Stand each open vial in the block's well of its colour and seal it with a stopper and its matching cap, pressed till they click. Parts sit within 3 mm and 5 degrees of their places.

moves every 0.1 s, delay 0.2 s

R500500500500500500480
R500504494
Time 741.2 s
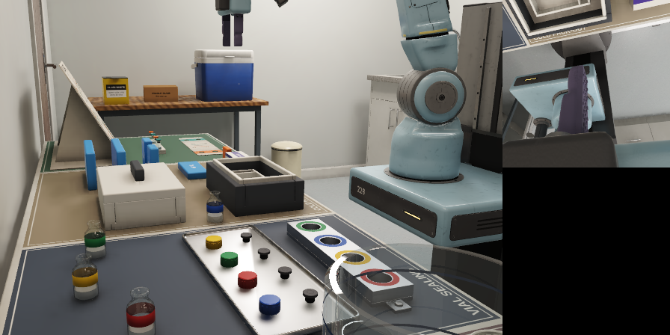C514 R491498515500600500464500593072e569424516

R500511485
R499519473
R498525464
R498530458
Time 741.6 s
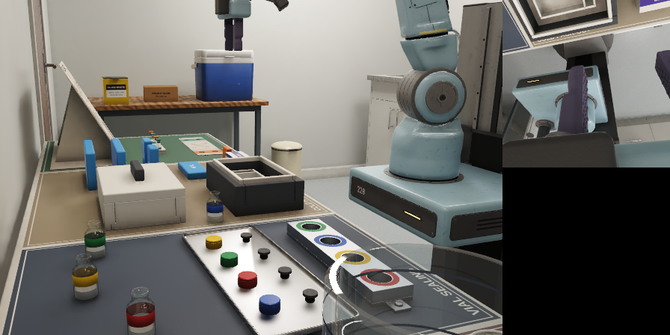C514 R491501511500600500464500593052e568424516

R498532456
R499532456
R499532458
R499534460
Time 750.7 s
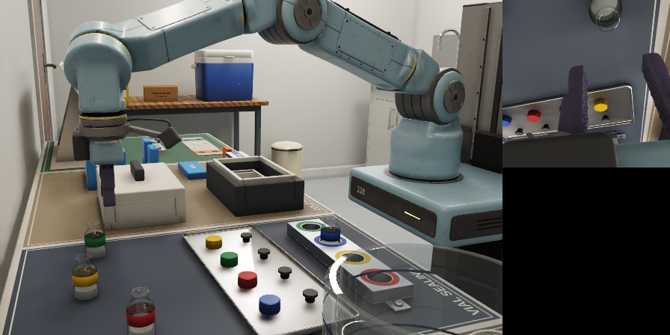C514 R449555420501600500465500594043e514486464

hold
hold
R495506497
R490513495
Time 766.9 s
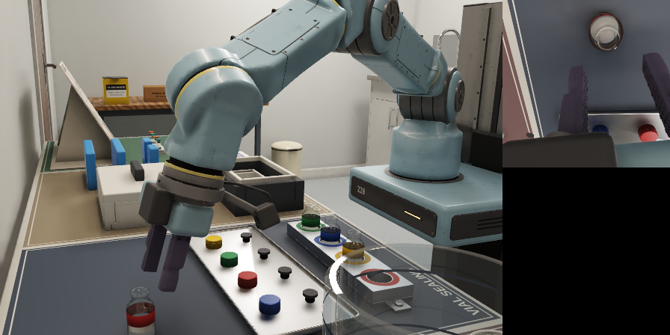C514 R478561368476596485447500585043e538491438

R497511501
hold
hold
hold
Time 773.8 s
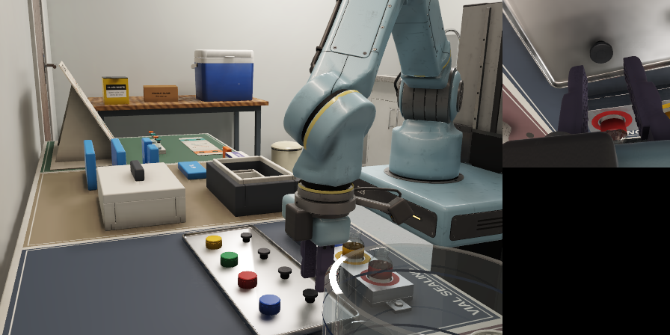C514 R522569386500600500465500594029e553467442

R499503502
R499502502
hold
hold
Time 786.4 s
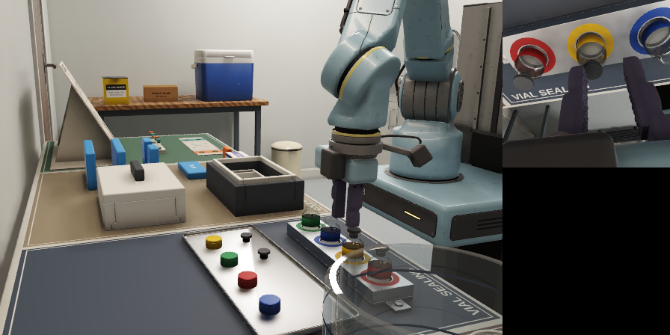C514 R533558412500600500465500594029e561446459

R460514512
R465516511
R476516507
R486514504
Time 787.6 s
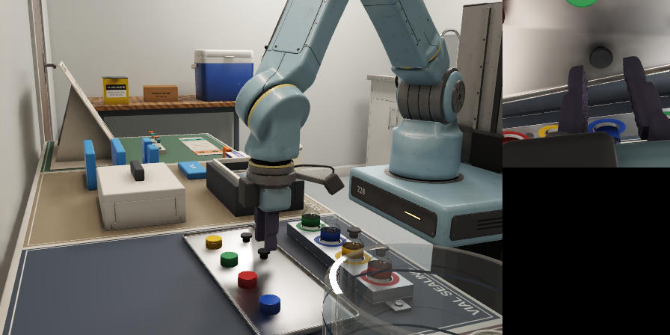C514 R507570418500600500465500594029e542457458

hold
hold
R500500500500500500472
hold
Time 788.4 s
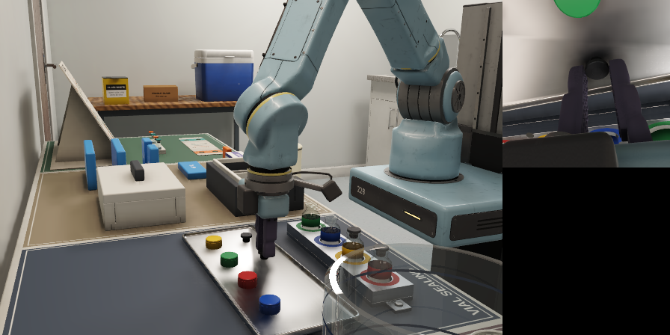C514 R507572419500600500465500594018e541459458

hold
hold
R502489501
R506477502
R520471506
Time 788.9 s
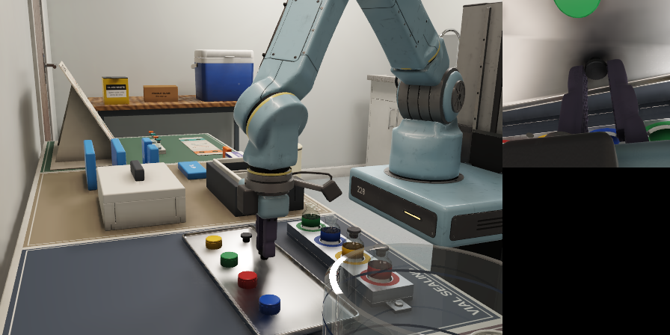C514 R507572419500600500465500594017e541459458

R535472509
R544476511
R545482512500500499500
R536490511
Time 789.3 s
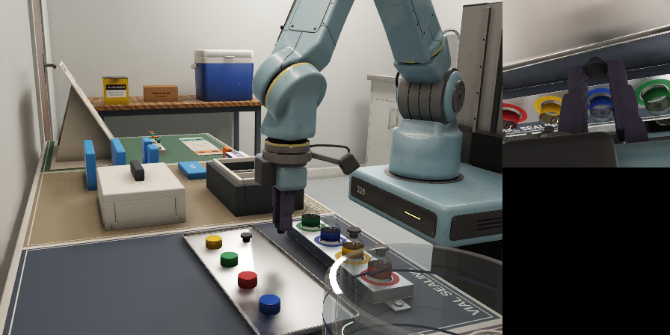C514 R515561421499600500465500594017e549449463

R526496508
R513500503
R504501501
hold
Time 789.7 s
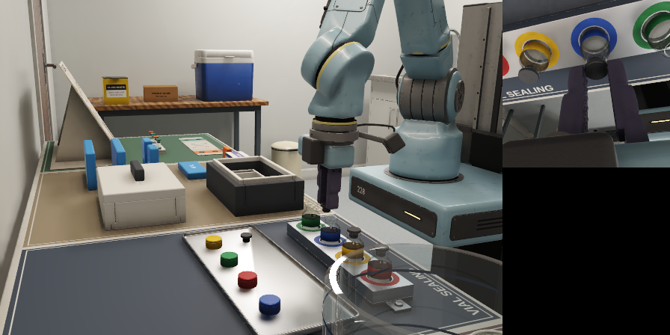C514 R531556426500600500465500593017e559441467

R500500500
hold
R500502500
R500505500
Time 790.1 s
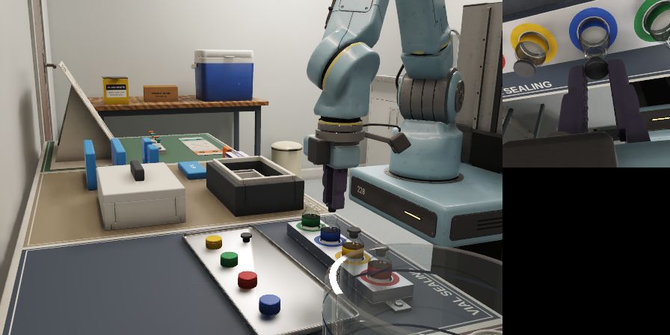C514 R532556426500600500465500594017e560440467

R500507500
R500508500
R500509500
R500510500
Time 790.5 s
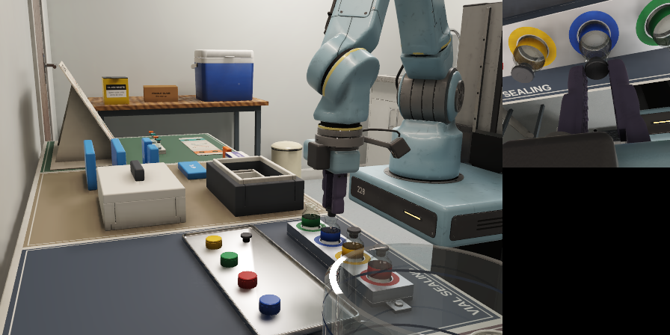C514 R532558426500600500464500593017e559441466

R500511500
R500515500
R500515500
R500515500
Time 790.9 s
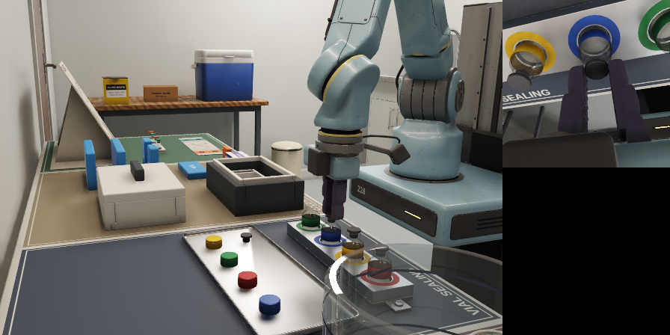C514 R532560426500600500465500594017e558443465

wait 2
R500508500
R500502500
R500501500
R500500500500500500511
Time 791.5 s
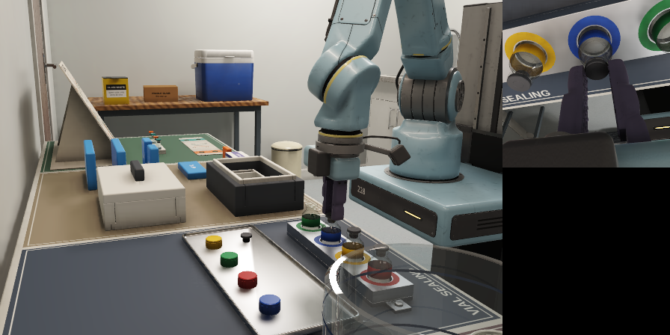C514 R532561426500600500465500594017e559443465

hold
hold
hold
hold
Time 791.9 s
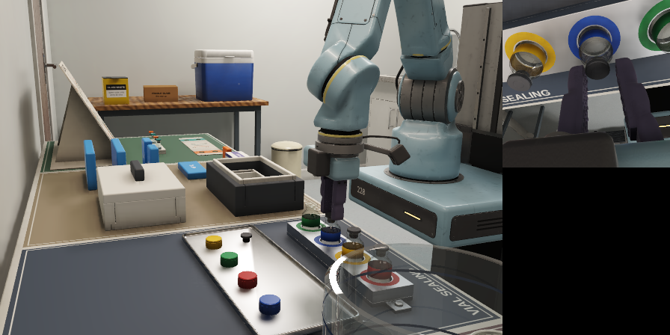C514 R532560426500600500465500594028e559443465

hold
R496494500
R489489501
R477495505
R466505508
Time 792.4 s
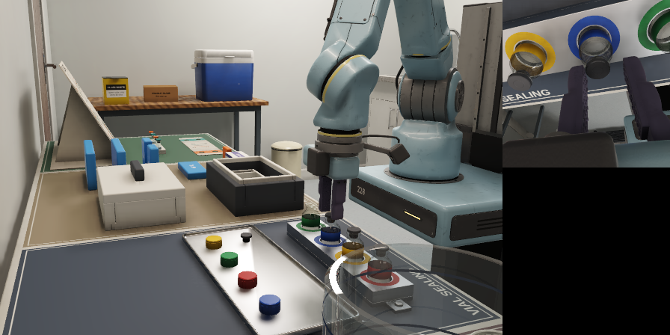C514 R532560426500600500465500594029e558442465

R460512511
R459514513
R460515512
R464515511
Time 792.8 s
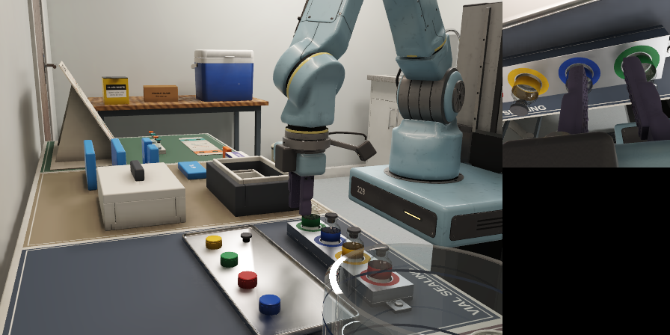C514 R518560429500600500465500594029e551445467

R474514508
R483511506
R492506502
R498502501
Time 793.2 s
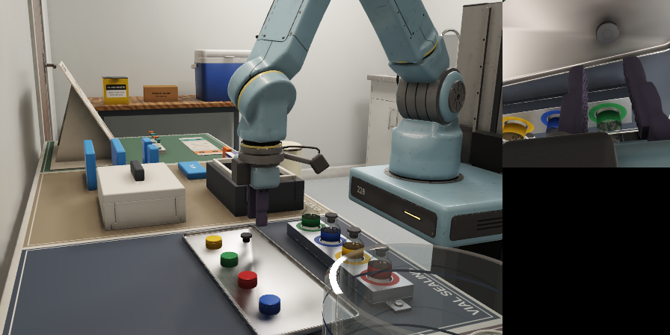C514 R503567434500600500465500594029e539451468

R500500500
hold
R500501500
R498505499
R497509499
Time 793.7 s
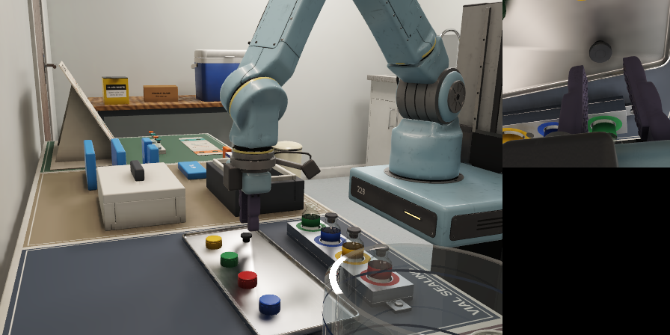C514 R501568434500600500465500594029e538453468

R497509501
R499506502
R499503502
R500502501
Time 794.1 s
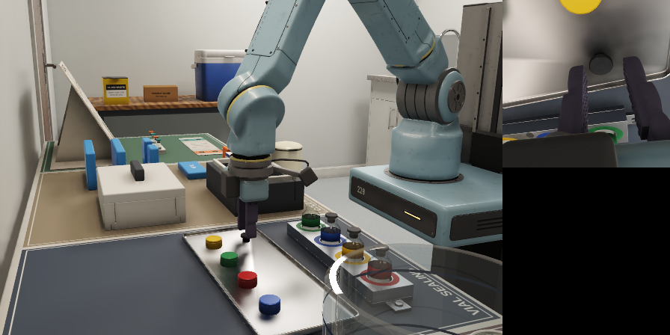C514 R500572434500600500465500594029e536455467

hold
hold
R500500500500500500472
hold
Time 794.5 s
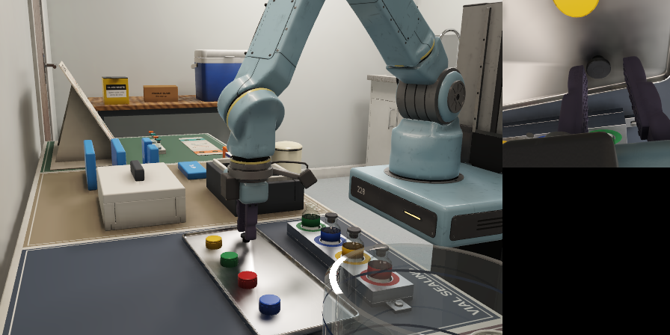C514 R500572435500600500465500594029e536455467

hold
hold
hold
hold
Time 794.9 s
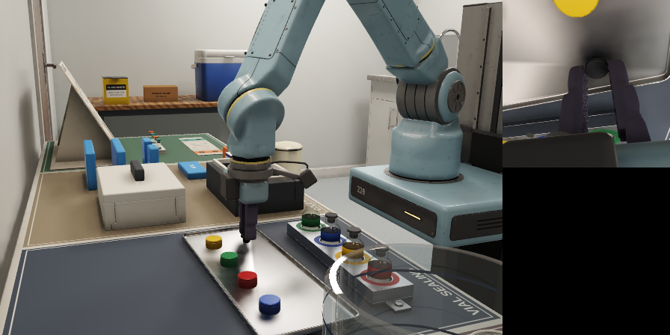C514 R500572435500600500465500594017e536455467

hold
hold
R502489501
R507477502
R521471505
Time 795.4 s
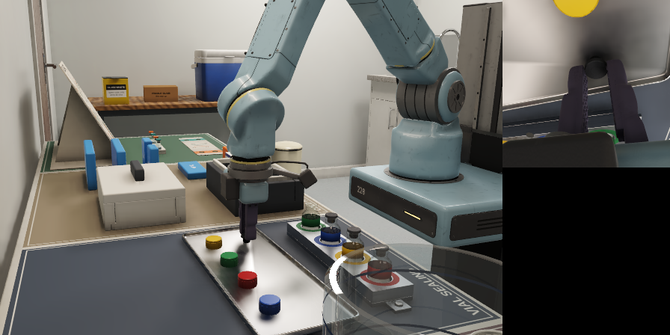C514 R500572435500600500465500594016e536455467

R536472508
R545476510
R547482511
R538491509
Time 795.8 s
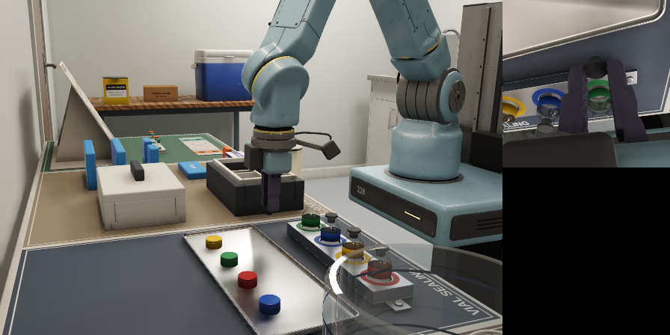C514 R511560438499600500465500594016e545446472

R527497507
R513500504
R504500501
hold
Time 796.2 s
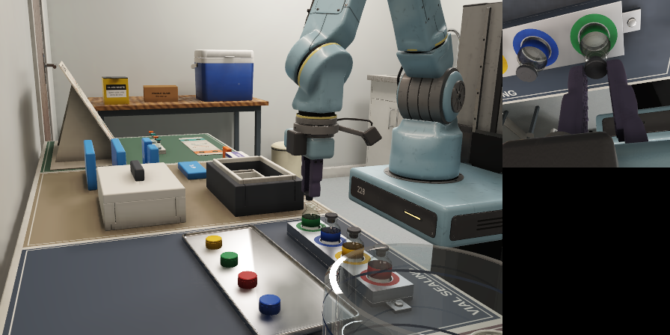C514 R526556442500600500465500594016e556438475

hold
R500503500
R500505500
R500507500
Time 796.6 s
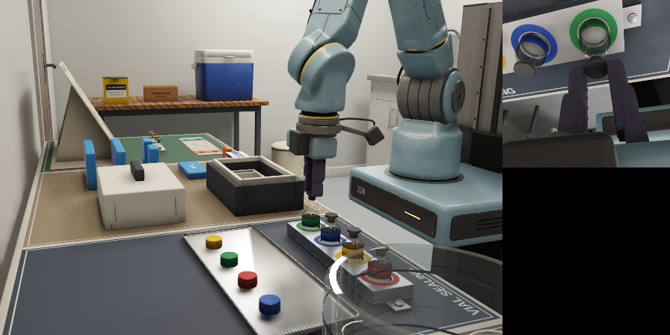C514 R526557442500600500465500594017e556438475

R500507500
R499508500
R500510500
R500512500
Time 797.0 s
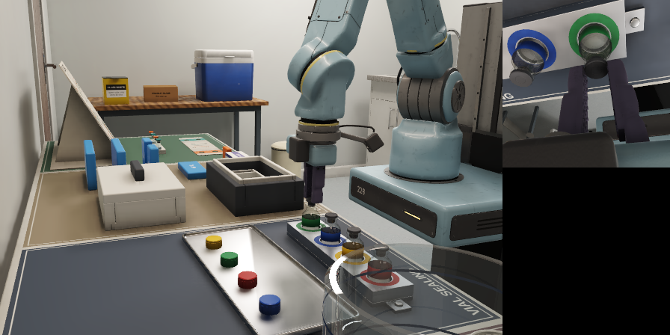C514 R526559442500600500465500593017e555439474

R500515500
hold
R500515500
hold
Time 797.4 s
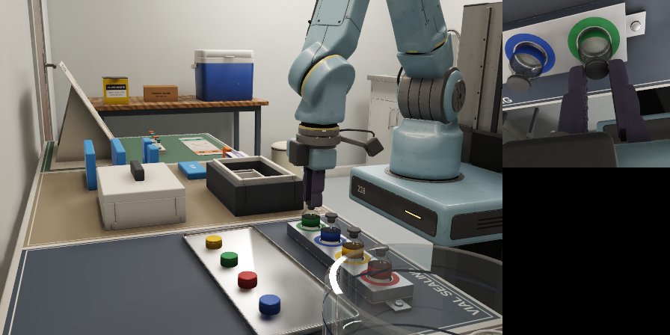C514 R526561442499600500465500594017e554440472

hold
R500508500
R500503500
R500501500
R500500500500500499511
hold
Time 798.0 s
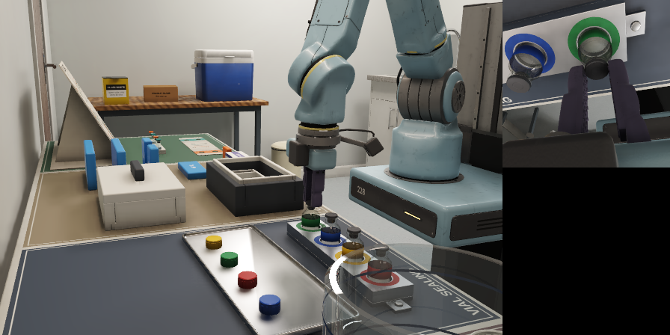C514 R526561442499600500465500594017e554440473

hold
hold
hold
hold
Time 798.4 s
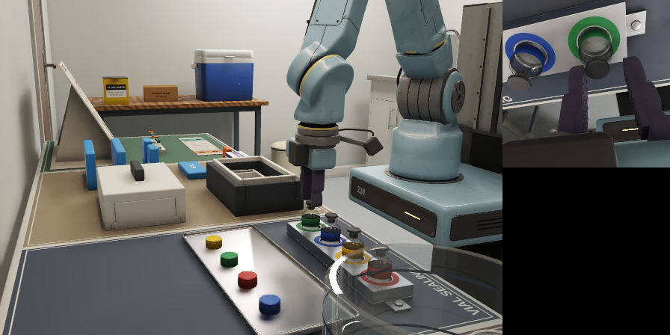C514 R526560442500600500465500594029e554440473

R495494496
R487489492
R472495488
R459506486500500500506
R452512485
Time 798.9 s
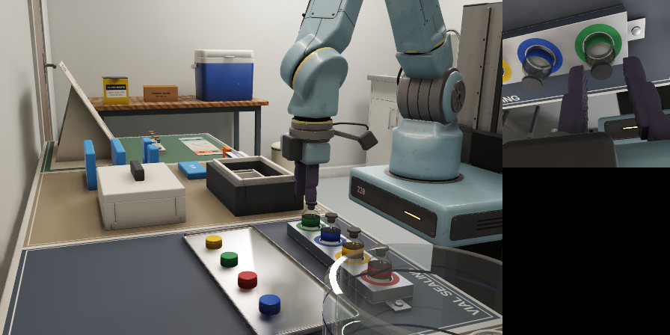C514 R522557439500600500465500594029e554439474

R452513485
R454514485
R456515486
R466514490
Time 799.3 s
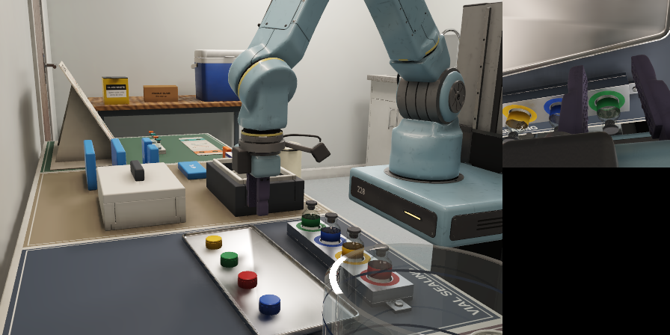C514 R502562432500600500465500594035e542448470

R478512494
R490507496
R497502498
hold
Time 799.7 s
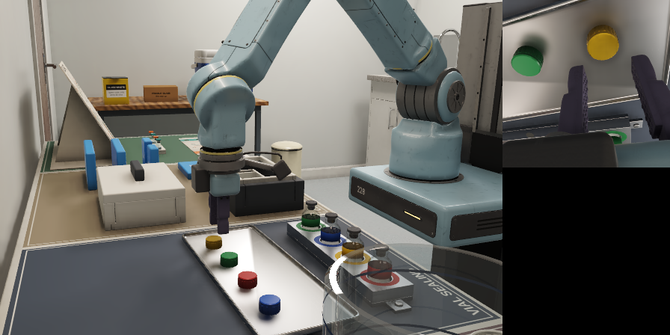C514 R489568428500600500465500594035e533459466

hold
R499505500
R497509500
R497511500
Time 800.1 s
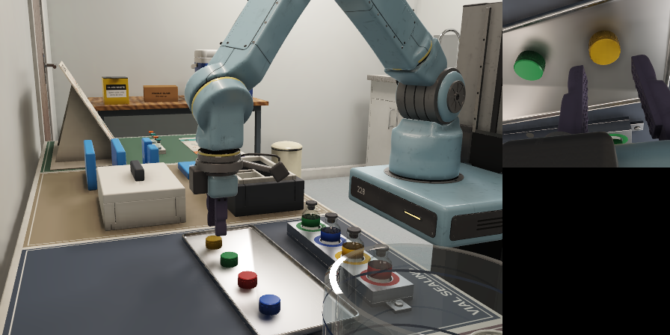C514 R489568428500600500465500594035e532460466

R499510501
R499507502
R499503502
hold
